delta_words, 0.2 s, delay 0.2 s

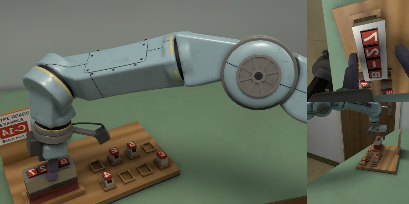R -194 497 510, -16 98 -9, -49 0 87, 55. Base. Camera 1397, 0 55 84, 100 0 0

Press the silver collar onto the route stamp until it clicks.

R right 28 up 60 near 7 tipaway 0 open 17 B500500500
